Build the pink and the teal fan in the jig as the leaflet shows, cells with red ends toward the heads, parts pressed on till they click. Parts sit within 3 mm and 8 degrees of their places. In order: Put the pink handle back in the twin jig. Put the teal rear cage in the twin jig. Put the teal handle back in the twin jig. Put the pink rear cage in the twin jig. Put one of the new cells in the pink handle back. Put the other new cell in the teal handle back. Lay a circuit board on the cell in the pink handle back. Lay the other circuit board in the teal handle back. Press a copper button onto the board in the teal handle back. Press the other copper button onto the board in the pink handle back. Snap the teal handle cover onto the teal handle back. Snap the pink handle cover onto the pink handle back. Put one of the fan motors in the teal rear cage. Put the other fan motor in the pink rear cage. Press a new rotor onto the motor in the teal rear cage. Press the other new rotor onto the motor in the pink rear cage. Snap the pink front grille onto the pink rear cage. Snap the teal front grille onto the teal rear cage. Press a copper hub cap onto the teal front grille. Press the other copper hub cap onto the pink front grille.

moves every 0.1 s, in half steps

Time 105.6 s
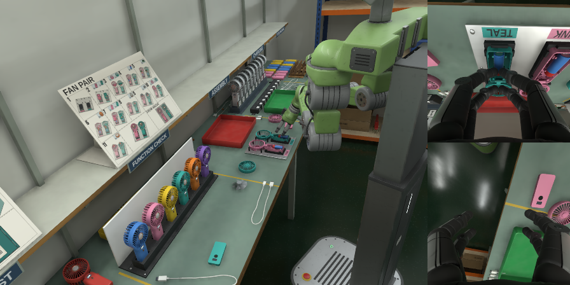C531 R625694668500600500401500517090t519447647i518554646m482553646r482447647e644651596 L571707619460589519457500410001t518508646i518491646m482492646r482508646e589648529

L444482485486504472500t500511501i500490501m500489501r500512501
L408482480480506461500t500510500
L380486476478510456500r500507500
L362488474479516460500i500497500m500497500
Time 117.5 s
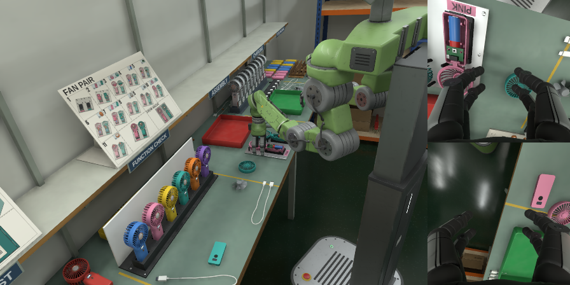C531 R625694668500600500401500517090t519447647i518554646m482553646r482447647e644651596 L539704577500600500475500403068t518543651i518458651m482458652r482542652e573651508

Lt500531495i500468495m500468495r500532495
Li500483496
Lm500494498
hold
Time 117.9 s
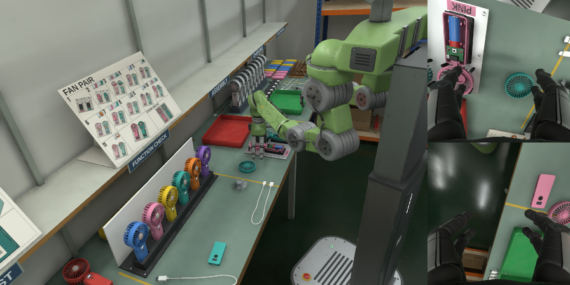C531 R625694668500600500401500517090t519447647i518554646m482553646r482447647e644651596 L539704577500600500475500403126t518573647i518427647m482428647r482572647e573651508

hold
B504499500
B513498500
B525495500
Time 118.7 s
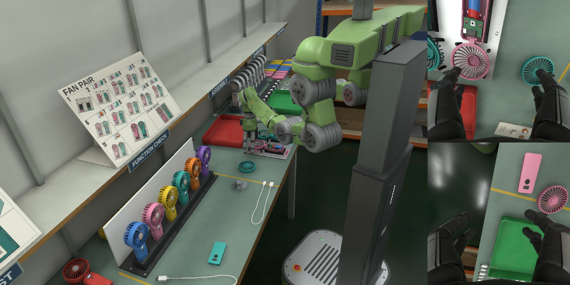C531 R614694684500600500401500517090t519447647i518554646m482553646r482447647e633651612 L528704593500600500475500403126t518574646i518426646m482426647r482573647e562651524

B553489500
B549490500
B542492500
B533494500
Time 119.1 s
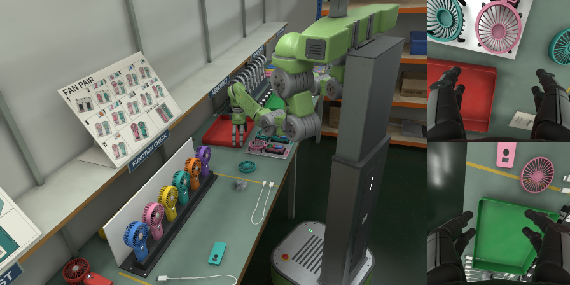C531 R603694702500600500401500517090t519447647i518554646m482553646r482447647e622651629 L516704611500600500476500403126t518574646i518426646m482426647r482573647e551651541

B522496500
hold
hold
hold
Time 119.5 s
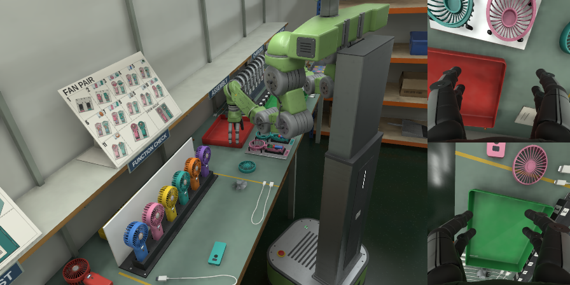C531 R599694707501600500401501517090t519447647i518554646m482553646r482447647e619651634 L513704615500600500476500403126t518574646i518426646m482426647r482573647e548651546

hold
hold
hold
hold
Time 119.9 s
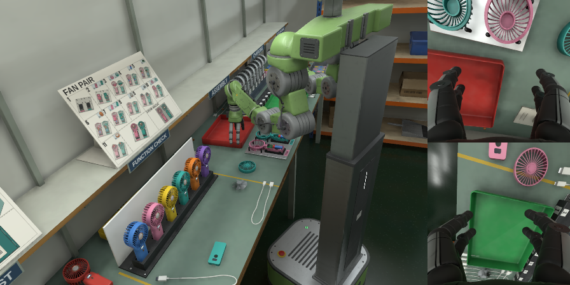C531 R600694706500600500401500517090t519447647i518554646m482553646r482447647e619651634 L513704615500600500475500403126t518574646i518426646m482426647r482573647e548651546

hold
hold
hold
hold
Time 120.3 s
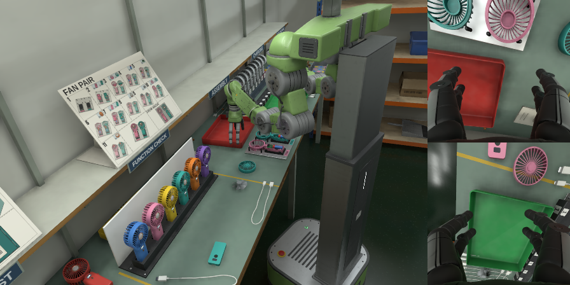C531 R600694706500600500401500517090t519447647i518554646m482553646r482447647e619651634 L513704615500600500476500403126t518574646i518426646m482426647r482573647e548651546

B502500500
B506499501
B509498502
B507498501
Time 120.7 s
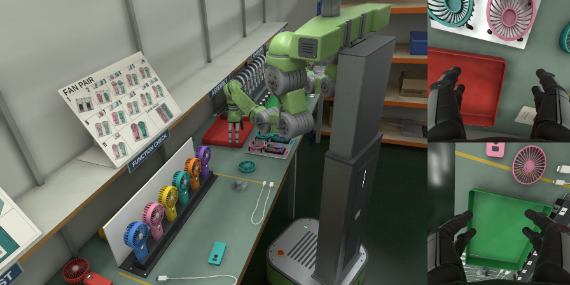C531 R598694708500600500401500517090t519447647i518554646m482553646r482447647e617651636 L512704616500600500476500403126t518574646i518426646m482426647r482573647e546651548

hold
hold
hold
hold
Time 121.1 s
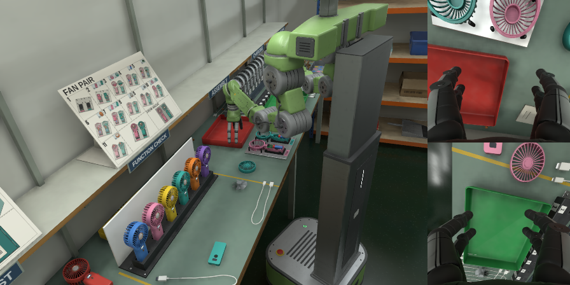C531 R598694709500600500401500516090t519447647i518554646m482553646r482447647e617651636 L512704617500600500476500403126t518574646i518426646m482426647r482573647e546651548

hold
hold
hold
hold
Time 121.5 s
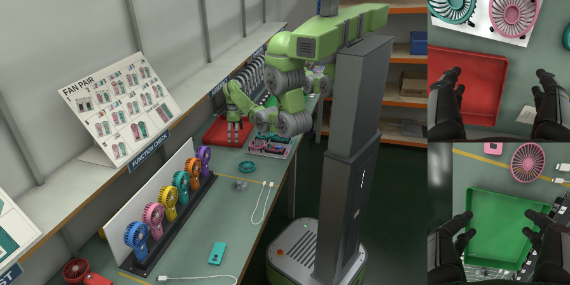C531 R598694709500600500401500517090t519447647i518554646m482553646r482447647e617651636 L512704617500600500476500403126t518574646i518426646m482426647r482573647e546651548

hold
hold
L489496495501488504500t500494500i500505500m500504500r500496500
L475492492502472509500t500489500i500510500m500510500r500490500
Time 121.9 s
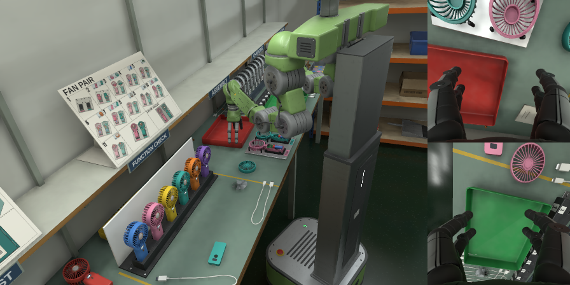C531 R598694708500600500401500517090t519447647i518554646m482553646r482447647e617651636 L511704617499600500478500402126t518572646i518427647m482427647r482573647e546651548

L458488488503458515500t500487500i500512500m500511500r500488500
L444484483501450523500t500490500i500511500m500511500r500489500
L437484479499452531500t500493500i500511500m500510500r500489500
L436484475498460536500t500496500i500511500m500511500r500489500
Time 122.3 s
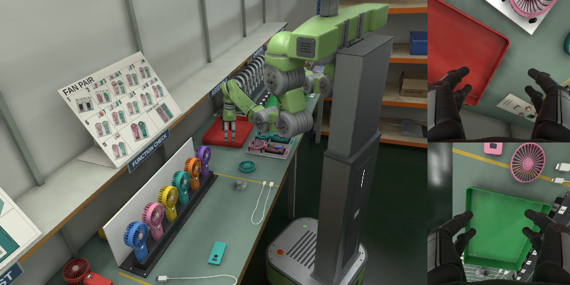C531 R598694709500600500401500516090t519447647i518554646m482553646r482447647e617651636 L500701614485599498510500401101t518558647i518441647m482441647r482558647e546651548

L437488473494472542500t500496500i500511500m500511500r500489500
L435490470490480545500t500495500i500511499m500511499r500489499
L435498468487488546500t500493500i500512495m500511496r500489495
L438502467487492548500t500492500i500512490m500511491r500488490
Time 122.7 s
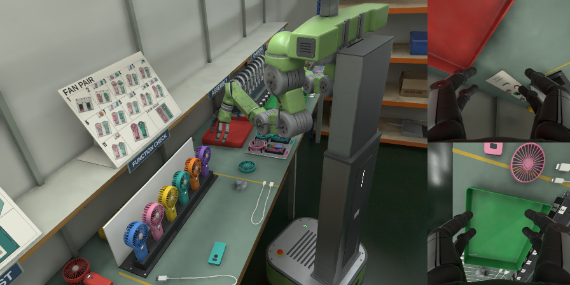C531 R598694708500600500401500517090t519447647i518554646m482553646r482447647e617651636 L486699608457590488527500404081t518552647i518455645m482455646r482544646e547654547

L438510465487494548500t500491499i500513485m500513485r500487485
L438514465487494546500t500491495i500511488m500512487r500489488
L440520465487490540500t500491492i500511493m500511492r500490493
L441524464488484534500t500491489i500510498m500510497r500490498
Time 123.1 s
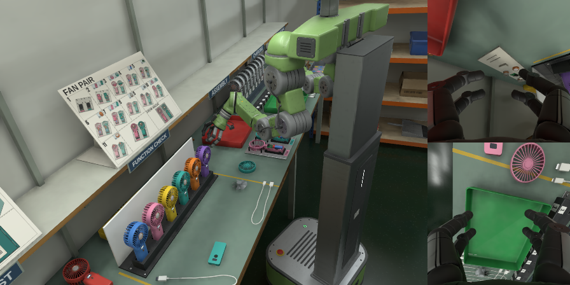C531 R598694708500600500401500516090t519447647i518554646m482553646r482447647e617651636 L472701601434571477532500405054t518540642i518471631m482470631r482529631e548659546

L441526464490476526500t500488488i500511499m500511499r500489499
L441526462492470519500t500490492i500511500m500511500r500489500
L439522461495462511500t500492496i500505500m500505500r500495500
L440516457499452504500t500494499i500504500m500505500r500496500
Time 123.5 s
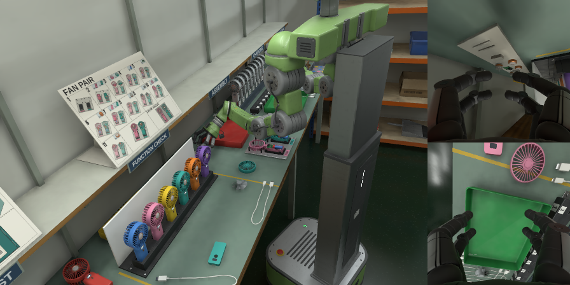C531 R598694708500600500401500517090t519447647i518554646m482553646r482447647e617651636 L462706594430560461548500412031t518529631i518482631m482481631r482519631e542660553

L441510455503446497500t500495500i500502500
L443506454508442492500t500493500r500498500
L447504455513440489500t500493500
L451502454517440490500t500494499
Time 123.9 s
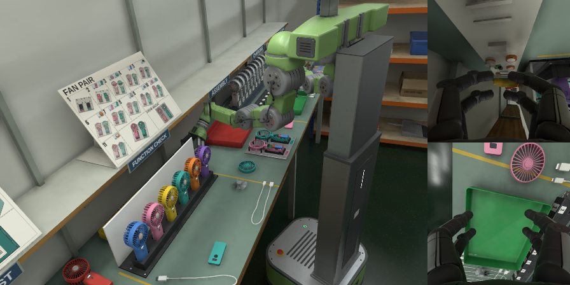C531 R598694709500600500401500516090t519447647i518554646m482553646r482447647e617651636 L449708584455564438581500442020t518520631i518484631m482484630r482516631e525652565

L458504449519442490500t500499499i500502499m500501499r500498499
Re500498502 L463506446521442490500t500498498i500505498m500505498r500495498e412454506
L471510442524442493500t501500500i500501500m500501500r500499500
L477512439524444495500t500497500i500503499m500503499r500497499
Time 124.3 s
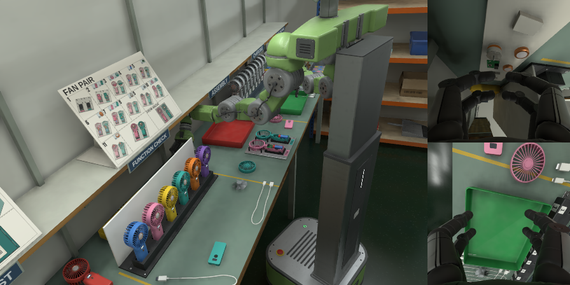C531 R598694708500600500401500517090t519447647i518554646m482553646r482447647e617651636 L442710573487575435598500480014t518517629i518487629m482487629r482513630e508642566

L486514445519454498500t500498501i500497501m500497501r500503501
L494512455515466499500r500502501
L500508473508482500500
Lm500499501
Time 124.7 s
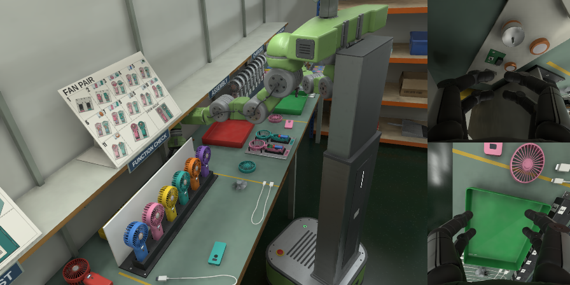C531 R598694708500600500401500516090t519447647i518554646m482553646r482447647e617651636 L440713565504582443600500506014t518515630i518485630m482485630r482515630e500639561

hold
hold
hold
L502498499
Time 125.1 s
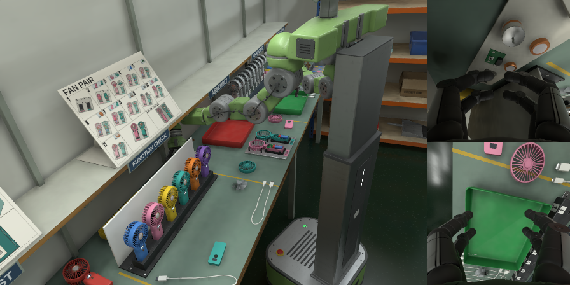C531 R598694708500600500401500517090t519447647i518554646m482553646r482447647e617651636 L440713565503582443600500506015t518515630i518484630m482484631r482515631e500639561

L504498499
hold
hold
hold
L501508496
